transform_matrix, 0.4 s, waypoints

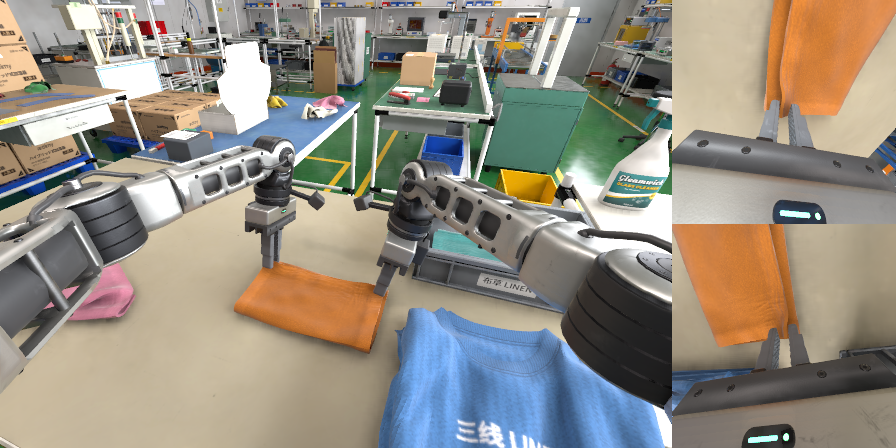R 529 90 38, -14 20 -97, 99 3 -13, 15. L 521 315 38, -27 0 -96, -96 0 27, 15. Base. Head 20 34. Camera 123 30 448, 77 28 -57, 34 -94 0
right matrix: 0.002 0.991 -0.137 0.529 0.979 0.026 0.203 0.090 0.204 -0.135 -0.970 0.038; gripper: 0.015
left matrix: -0.002 -0.962 -0.272 0.521 -1.000 0.002 0.000 0.315 0.001 0.272 -0.962 0.038; gripper: 0.015
base: 0.000 0.000 0.000
head: 0.351 0.601

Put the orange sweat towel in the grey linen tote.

right matrix: 0.002 0.990 -0.138 0.531 0.979 0.026 0.203 0.090 0.205 -0.135 -0.969 0.048; gripper: 0.030
left matrix: -0.003 -0.965 -0.263 0.524 -1.000 0.002 0.002 0.314 -0.002 0.263 -0.965 0.048; gripper: 0.030
